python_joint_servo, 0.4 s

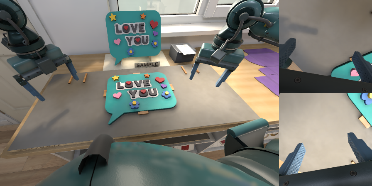R joints 112 82 -97 123 -79 101 84, 341 -349 114, 0 0 -100, 67 75 0, 83. L joints 104 42 -90 104 -78 96 -80, 441 163 127, 0 -1 -100, 61 -79 0, 110. Torso joints 265. Base. Head -16 48. Camera 105 -22 391, 64 -19 -74, -28 -96 0
right.servo_j([1.957, 1.427, -1.687, 2.152, -1.379, 1.759, 1.468])
right.gripper.move(0.083)
left.servo_j([1.816, 0.728, -1.578, 1.813, -1.353, 1.672, -1.391])
left.gripper.move(0.110)
torso.move(0.265)
base.move(0.000, 0.000, 0.000)
head.move(-0.286, 0.836)

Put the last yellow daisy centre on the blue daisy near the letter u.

right.servo_j([1.974, 1.516, -1.648, 2.112, -1.384, 1.839, 1.350])
right.gripper.move(0.110)
